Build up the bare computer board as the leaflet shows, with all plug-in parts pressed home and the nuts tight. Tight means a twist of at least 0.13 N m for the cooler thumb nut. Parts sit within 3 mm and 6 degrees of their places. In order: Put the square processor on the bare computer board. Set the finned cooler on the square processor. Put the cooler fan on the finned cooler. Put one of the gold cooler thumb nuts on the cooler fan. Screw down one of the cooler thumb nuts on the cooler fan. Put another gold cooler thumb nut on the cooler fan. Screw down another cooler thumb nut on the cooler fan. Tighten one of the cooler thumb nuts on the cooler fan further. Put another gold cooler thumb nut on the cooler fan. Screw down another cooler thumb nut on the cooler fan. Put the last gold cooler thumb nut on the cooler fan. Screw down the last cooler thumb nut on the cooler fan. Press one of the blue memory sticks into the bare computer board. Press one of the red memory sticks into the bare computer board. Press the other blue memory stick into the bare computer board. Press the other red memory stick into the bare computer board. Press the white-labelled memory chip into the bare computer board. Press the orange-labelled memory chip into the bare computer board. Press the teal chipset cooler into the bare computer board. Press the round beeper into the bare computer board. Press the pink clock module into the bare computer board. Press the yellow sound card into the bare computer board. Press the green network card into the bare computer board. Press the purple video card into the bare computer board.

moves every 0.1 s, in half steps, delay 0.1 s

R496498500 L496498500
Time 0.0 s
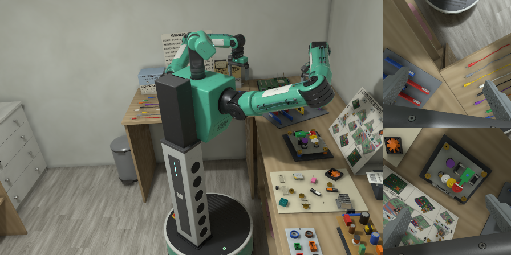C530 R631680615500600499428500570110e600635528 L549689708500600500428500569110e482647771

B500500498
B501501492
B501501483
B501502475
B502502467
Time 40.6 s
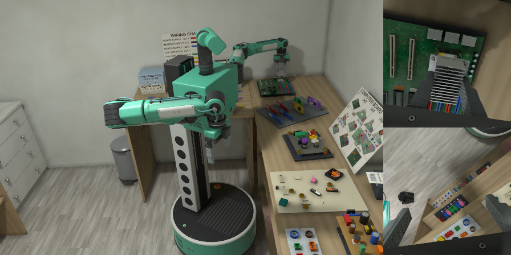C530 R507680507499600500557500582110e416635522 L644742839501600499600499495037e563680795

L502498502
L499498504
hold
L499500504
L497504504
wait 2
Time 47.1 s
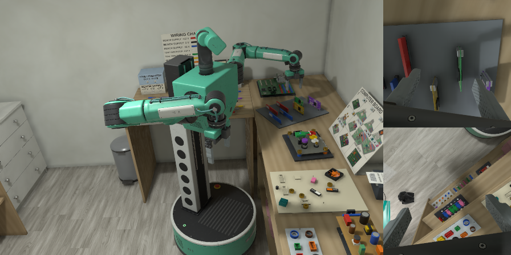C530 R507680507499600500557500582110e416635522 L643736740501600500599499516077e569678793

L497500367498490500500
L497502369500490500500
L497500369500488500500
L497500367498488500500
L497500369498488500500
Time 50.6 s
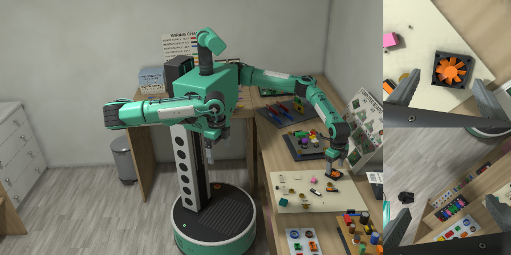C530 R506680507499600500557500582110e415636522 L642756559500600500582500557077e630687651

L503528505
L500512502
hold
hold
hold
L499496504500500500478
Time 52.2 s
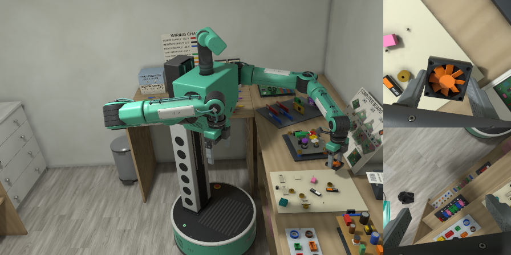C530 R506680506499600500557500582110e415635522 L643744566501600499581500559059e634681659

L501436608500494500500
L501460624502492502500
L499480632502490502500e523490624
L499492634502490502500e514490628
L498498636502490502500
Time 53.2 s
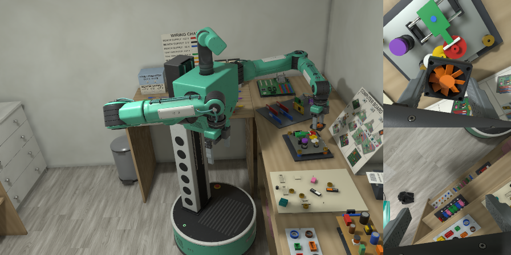C530 R506680507499600500557500582110e415636522 L643734630501600499569500572059e639676720

L501502634502486502500
L499500634502486500500
L499498634500486500500
L499500634500486500500
L499500634502484500500
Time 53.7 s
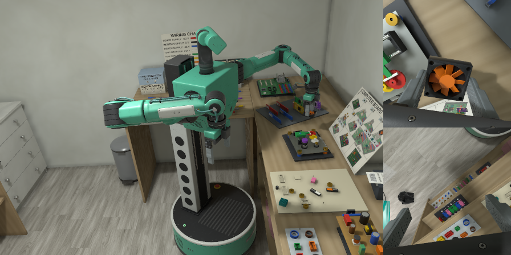C530 R506680507499600500557500582110e415635522 L643735670500600499559500581059e619677760

L499498634502484500500
L499498632500484500500
L499500632500484500500e399506578
L499500632502484500500e399508567
Re502502498 L499498632502484500500e401510558
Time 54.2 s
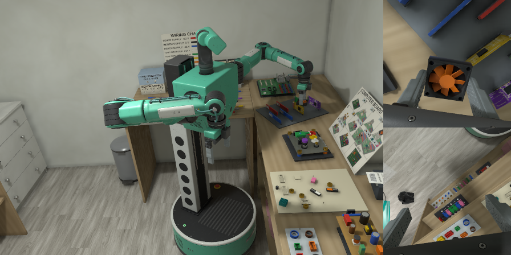C530 R506680507499600500557500582110e415635522 L643735702500600499547500588059e597677780

L499498632500486500500e403508546
L499500632500486500500
L499500632502484500500
L499498632502484498500
L499498632502486498500e428504518
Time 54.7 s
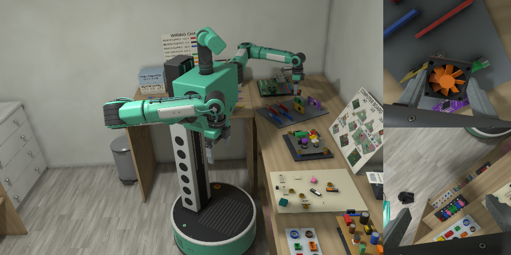C530 R506680507499600500557500582110e415635521 L643735742500600500533500594059e566678794

L499498632502486500500e434508515
L499498632500486500500e448504509
L499500632502488500500e456502507
L499498632502488500500e467500504
L499498632502488498500e473500503
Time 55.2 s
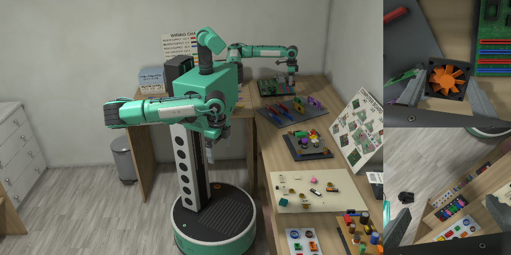C530 R506680507499600500557500582110e416635521 L643735774500600500522500597059e554680796

L499498632502490498500e486498502
L499498632502490500500e498502500
L501498632502490500500
L501502630502490498500
L500502626502492498500
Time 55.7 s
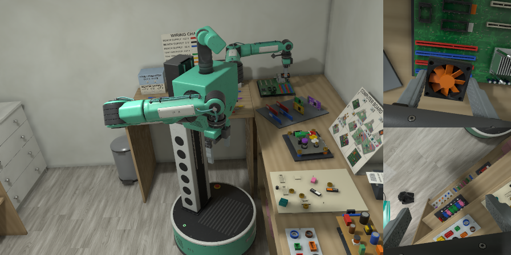C530 R506680507499600500557500582110e415635521 L643736814500600500511500599059e552679796

L500502616502492500500
L501506596502494500500
L501510575502496498500
L501512551502496498500
L503512531e521510496
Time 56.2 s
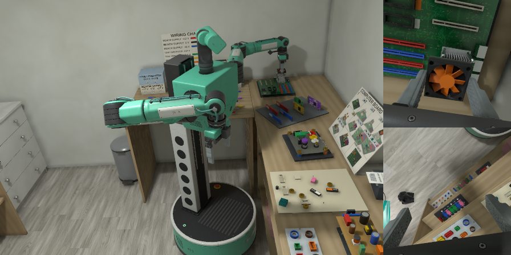C530 R507680507499600500557500582110e415635521 L643738837500600500506500600059e560679795

L502506513
hold
L498496498
hold
hold
hold
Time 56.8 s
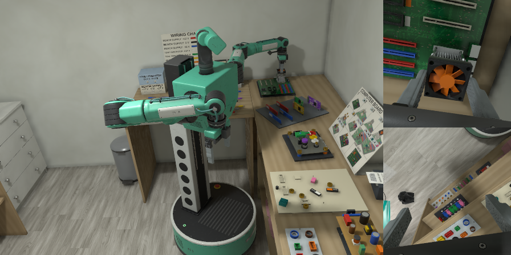C530 R507680507499600500557500582110e416635521 L644740839500600500506500600059e562680795

L498498498
L497498495
hold
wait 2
L496500499
L496504497498500498500
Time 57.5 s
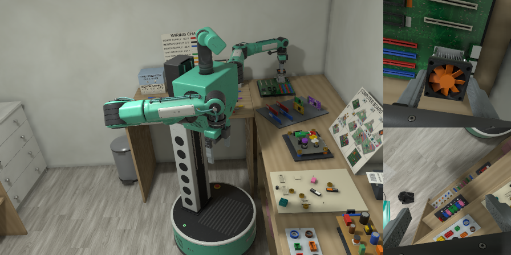C530 R507680507499600500557500582110e416635521 L643740839500600500506500600059e562680795

L496506497
L496506499
L498512500
L498516500
L498514500
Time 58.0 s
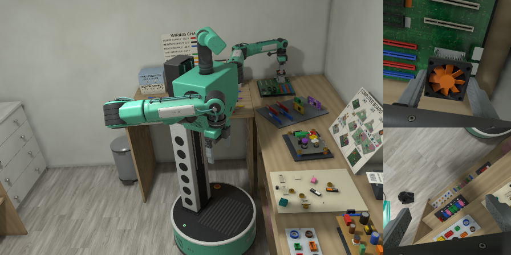C530 R507680507499600500557500582110e416635521 L643743839501600500506500600059e561681795

L498508500
hold
hold
hold
L498504500
L498512500
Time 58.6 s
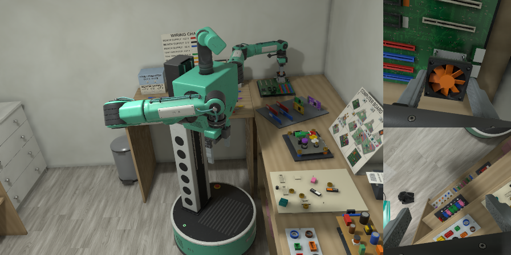C530 R507680507499600500557500582110e416635521 L643745839501600499506501600059e561682795

L498514500
L496512499
hold
hold
L498500500500500500518
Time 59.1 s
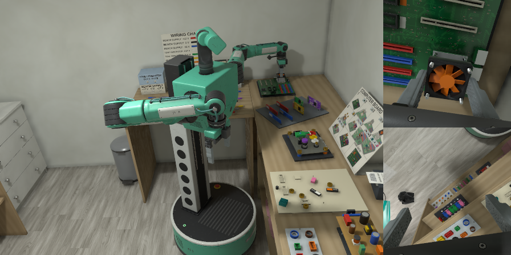C530 R507680507499600500557500582110e416635521 L643748839501600500506500600059e562683795

hold
hold
hold
L498494498
L498476489
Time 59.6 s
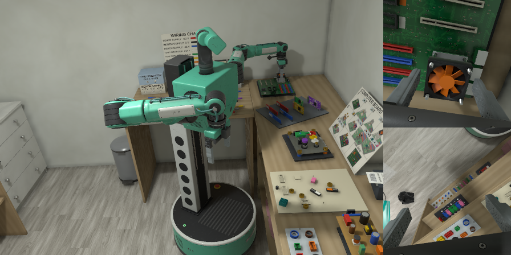C530 R507680507499600500557500582110e416635521 L643749839501600499506500600077e562683795

L496460479500502500500
L495452450500504500500
L496454420500508500500
L495464391498510500500
L494478371498512500500e459500505
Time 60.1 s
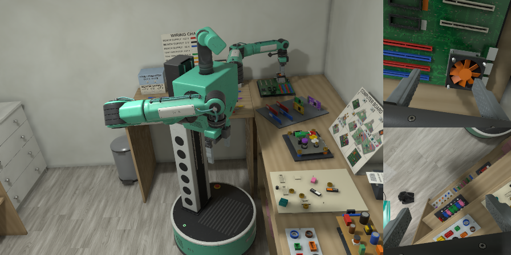C530 R506680507499600500557501582110e416635521 L643739826501600500510500599077e553679796

Re499496504 L494488363500512502500e469506503
L494496361500514502500
L494500361498514500500
L492502361498514500500e500500500
L492500361498516502500e514506498
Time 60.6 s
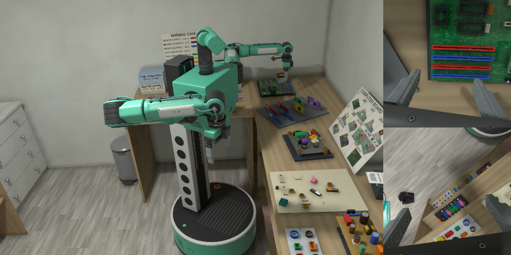C530 R507680507499600500557501582110e416634522 L641737789501600501522499598077e549679797

L494500361498518502500e525504498
L496500361498518500500e537500496
L494500361498518500500e550500493
L494500361498518502500e558500492
L494500361498520502500e569498488
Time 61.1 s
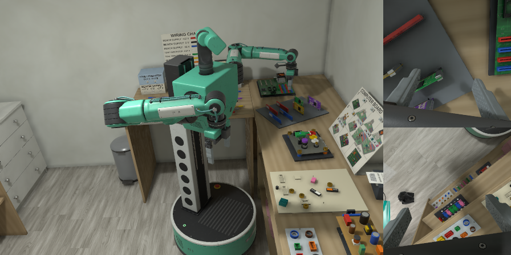C530 R506680507499600500557500582110e416635522 L640737756501600501536499593077e556680796

L494500361498520500500e580496482
L494500361498520500500e590498473
L494500363498522502500
L493500365498522500500
L493500365500522500500
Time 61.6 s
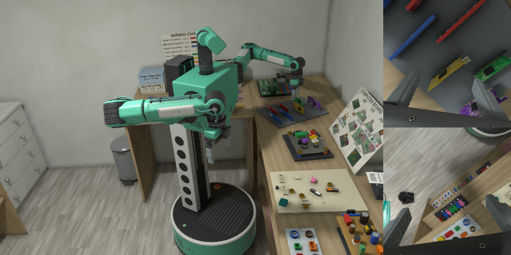C530 R507680507499600500557500582110e415634522 L639737715500600500554500584077e585678787

L493498365500524500500
L493500365498524502500
L493500365498522500500
L493500365498522500500
Re500500500 L493500365500522500500e599492387
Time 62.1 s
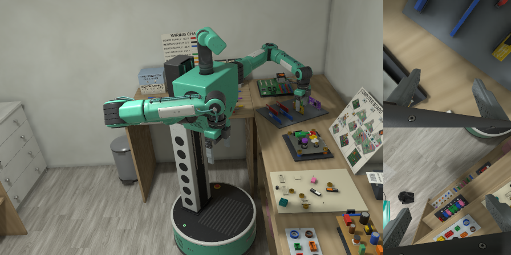C530 R507680507499600500557500582110e415635522 L638737681500600500569500572077e610677770

L493500365500522500500e592492380
L495498365498522500500e579496376
L493500367498520500500e567498374
L495498367498520500500e556494366
L495498367500520500500
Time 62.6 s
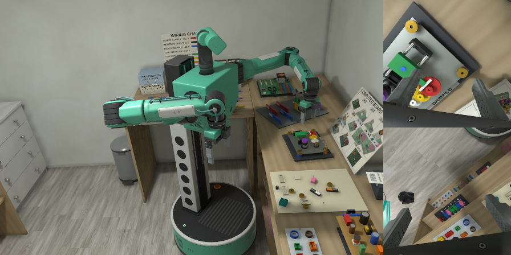C530 R507680507499600500557500582110e415635522 L636738641500600500584500555077e636676730

L495500367500518500500
L495500365498518500500
L495500365498518498500
L495500367498516498500e503502367
L495500367498516500500e493500369
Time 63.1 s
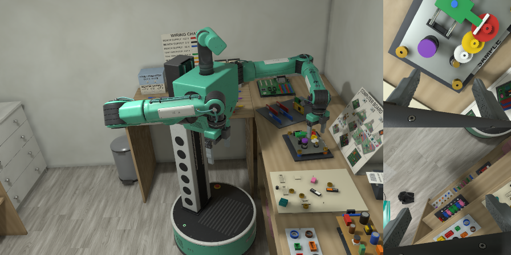C530 R506680507499600500557500582110e415635522 L635738603500600501592500540077e641677692

L495498367498514500500e483502367
L497500367498514500500e473506365
L499502368498514498500e461508365
L499508370498512498500e451510365
L498520376498512498500
